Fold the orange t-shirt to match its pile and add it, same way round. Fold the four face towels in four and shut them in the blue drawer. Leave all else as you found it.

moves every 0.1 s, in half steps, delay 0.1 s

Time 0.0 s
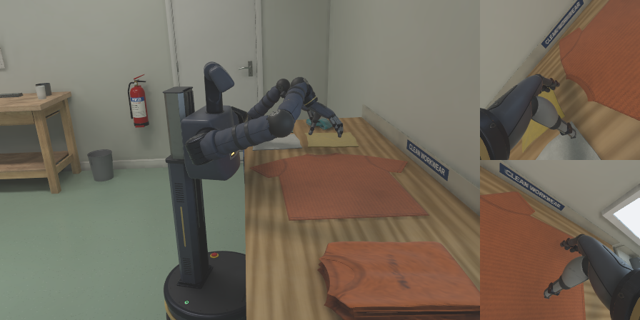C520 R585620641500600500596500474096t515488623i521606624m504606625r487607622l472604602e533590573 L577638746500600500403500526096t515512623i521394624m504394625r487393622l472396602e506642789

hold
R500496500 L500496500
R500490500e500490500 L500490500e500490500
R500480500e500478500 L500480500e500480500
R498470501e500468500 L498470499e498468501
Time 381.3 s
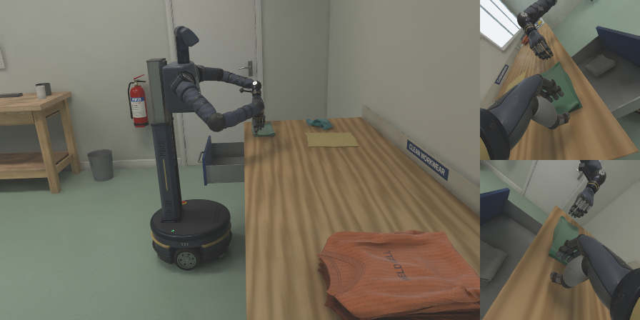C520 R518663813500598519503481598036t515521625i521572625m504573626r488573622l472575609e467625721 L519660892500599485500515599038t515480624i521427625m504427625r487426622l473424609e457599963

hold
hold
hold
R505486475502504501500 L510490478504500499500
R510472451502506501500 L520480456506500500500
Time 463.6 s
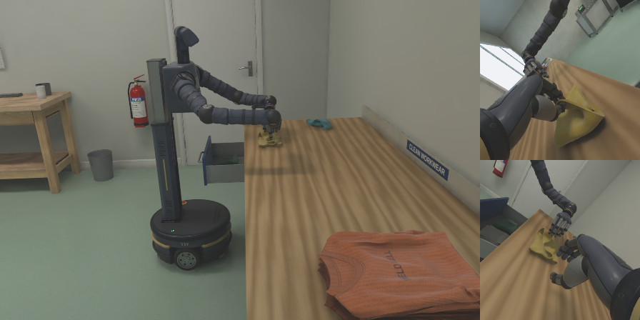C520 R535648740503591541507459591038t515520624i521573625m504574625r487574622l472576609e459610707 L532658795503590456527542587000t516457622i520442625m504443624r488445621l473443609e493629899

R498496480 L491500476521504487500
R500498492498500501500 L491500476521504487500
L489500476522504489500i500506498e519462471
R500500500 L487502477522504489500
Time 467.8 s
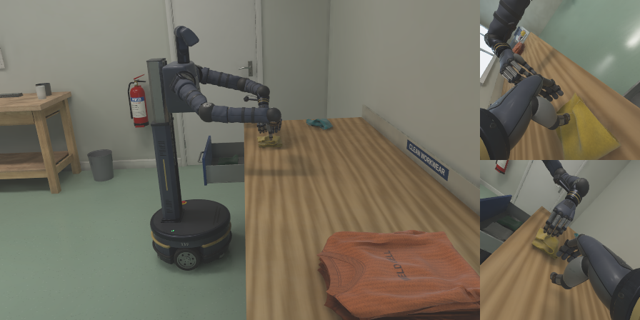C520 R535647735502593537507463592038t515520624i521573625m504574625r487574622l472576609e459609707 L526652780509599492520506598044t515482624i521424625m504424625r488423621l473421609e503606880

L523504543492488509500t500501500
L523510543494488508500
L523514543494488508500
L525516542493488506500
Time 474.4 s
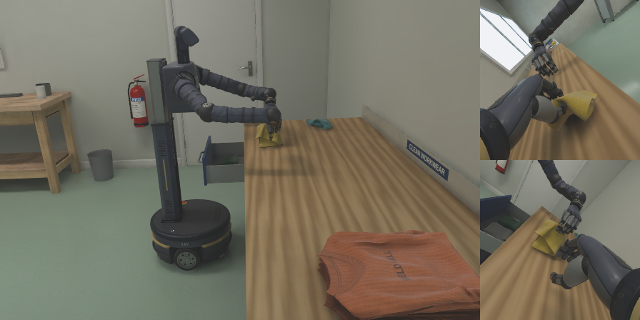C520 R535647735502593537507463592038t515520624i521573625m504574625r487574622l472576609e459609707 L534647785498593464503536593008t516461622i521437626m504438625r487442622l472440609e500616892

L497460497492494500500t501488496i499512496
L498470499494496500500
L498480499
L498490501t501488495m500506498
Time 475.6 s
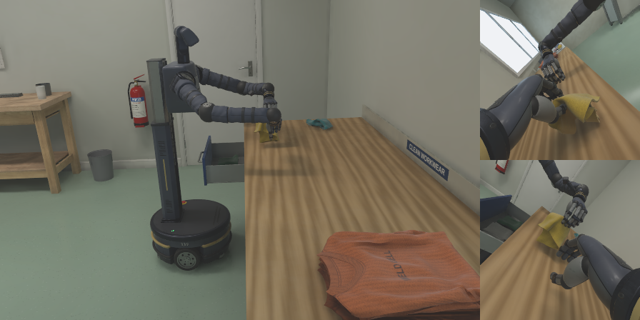C520 R535647735502593537507463592038t515520624i521573625m504574625r487574622l472576609e459609707 L534638784500592460500540592008t516461622i521437626m503438625r487442622l472441609e501614895

hold
hold
hold
L492498500
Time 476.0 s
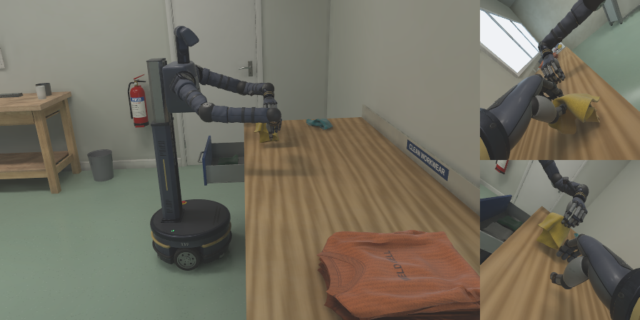C520 R535647735502593537507463592038t515520624i521573625m504574625r487574622l472576609e459609707 L534639784500592460500540592008t516461622i521437626m503438625r487442622l472441609e501614895

L482496503
L469494509
L458492513498498501500e499494532
L448492514e498492536
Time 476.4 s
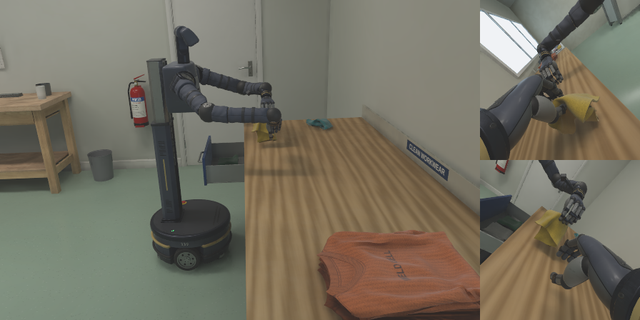C520 R535647735502593537507463592038t515520624i521573625m504574625r487574622l472576609e459609707 L529638785500592460500540592008t516461622i521437626m503438625r487442622l472441609e500614897

L442492515498500501500
L440494516
L440496516
L442496515498500501500
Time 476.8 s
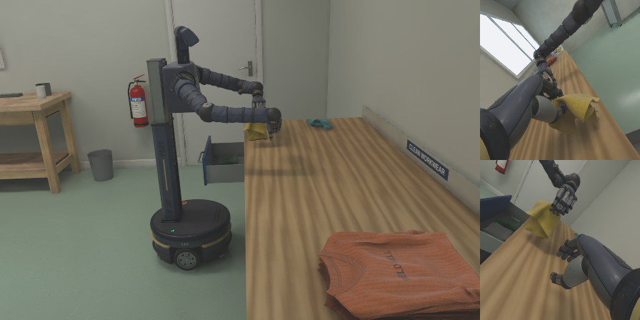C520 R535647735502593537507463592038t515520624i521573625m504574625r487574622l472576609e459609707 L516636788500591459500541591008t516460622i521437626m503438625r487442622l472441609e499612905

L440498516
L438500517
L436500517
L437502519
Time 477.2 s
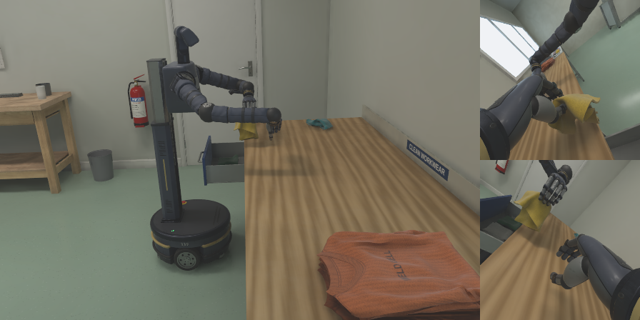C520 R535647735502593537507463592038t515520624i521573625m504574625r487574622l472576609e459609707 L503636791500591458499542591008t516460622i521437626m503438625r487442622l472441609e497613911

L435502520498502501500
L437504519
L441504518
L446504516
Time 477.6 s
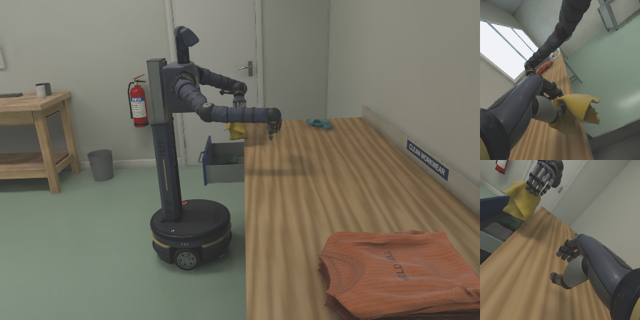C520 R535647735502593537507463592038t515520624i521573625m504574625r487574622l472576609e459609707 L489637795500590457500543590008t516460622i521437626m503438625r487442622l472441609e494617916

L452506514498500501500
L456516513
L460528512
L464544511e476532511
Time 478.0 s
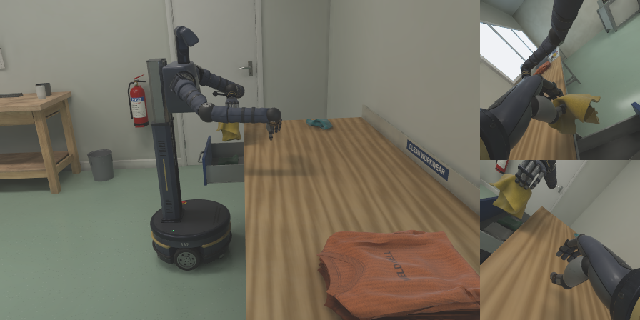C520 R535647735502593537507463592038t515520624i521573625m504574625r487574622l472576609e459609707 L479639798500590456500544590008t516460622i521437626m503438625r487442622l472441609e491622918

L467556510e471536513
L475562508e468536512
L485562507
L491560505502500499500
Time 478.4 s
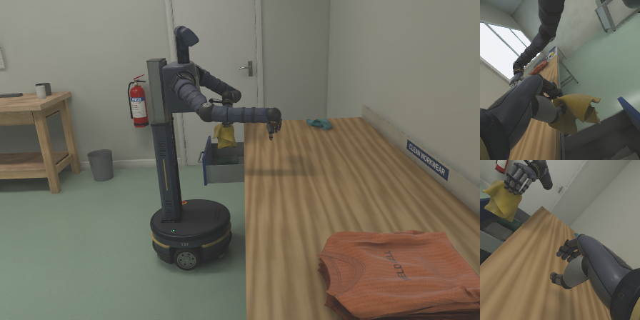C520 R535647735502593537507463592038t515520624i521573625m504574625r487574622l472576609e459609707 L473652800499590456500544590008t516460622i521437626m503438625r487442622l472441609e485630921

L495558504
L498558501502500499500
L498560501
L498560501502500499500
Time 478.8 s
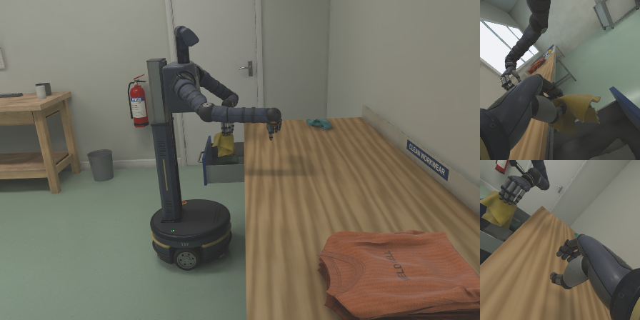C520 R535647735502593537507463592038t515520624i521573625m504574625r487574622l472576609e459609707 L472665801500591458500542591008t516460622i521437626m503438625r487442622l472441609e480635922

L497560503
L498556501502498499500
L500552500
L500536500
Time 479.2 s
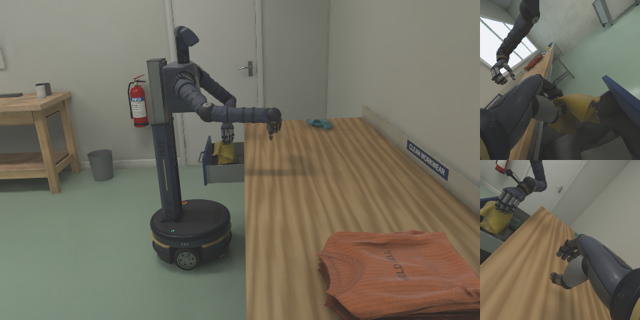C520 R535647735502593537507463592038t515520624i521573625m504574625r487574622l472576609e459609707 L471678801500591459500541591008t516460622i521437626m503438625r487442622l472441609e476639922

L500522500500500500500
L500512500
hold
hold
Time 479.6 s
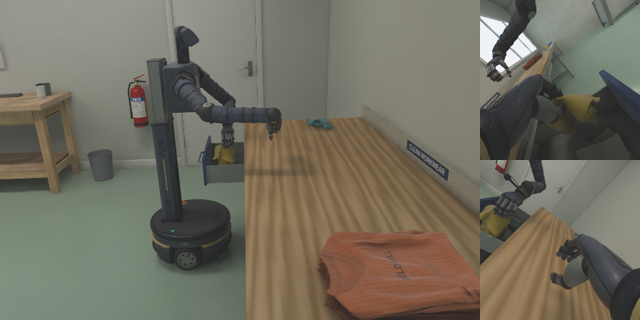C520 R535647735502593537507463592038t515520624i521573625m504574625r487574622l472576609e459609707 L471682801500591459500541591008t516460622i521437626m503438625r487442622l472441609e474641922

hold
hold
hold
L499504502
L499512502
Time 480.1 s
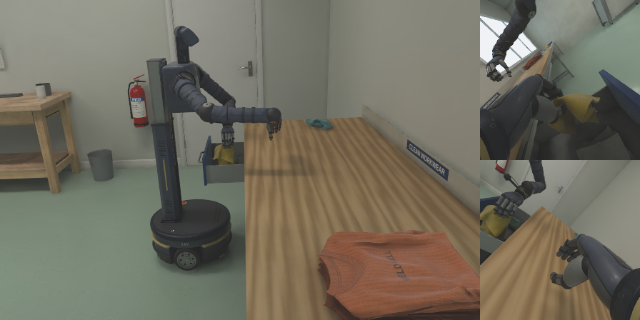C520 R535647735502593537507463592038t515520624i521573625m504574625r487574622l472576609e459609707 L471682801500591459500541591008t516460622i521437626m503438625r487442622l472441609e474641922

L499522502
L499528504
L498532509
L500534513
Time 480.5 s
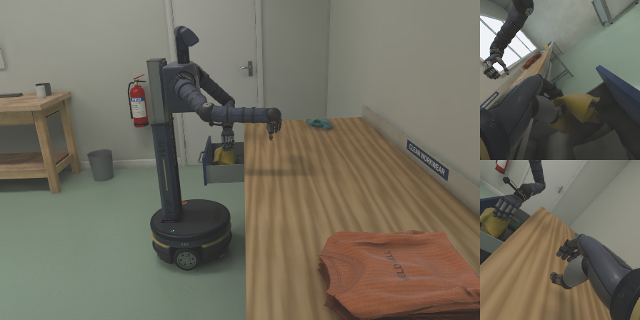C520 R535647735502593537507463592038t515520624i521573625m504574625r487574622l472576609e459609707 L471687802500591459500541591008t516460622i521437626m503438625r487442622l472441609e473642922

L499528519
L501524523
L500522529498500501500
L500520535
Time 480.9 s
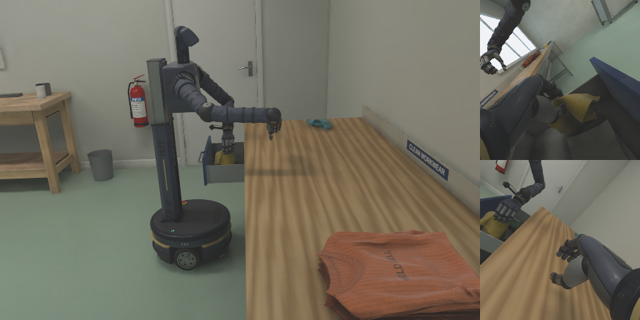C520 R535647735502593537507463592038t515520624i521573625m504574625r487574622l472576609e459609707 L471694806500591459500541591008t516460622i521437626m503438625r487442622l472441609e472641925

L501520537498500501500
L500522534
L500522534498500501500
L499522532
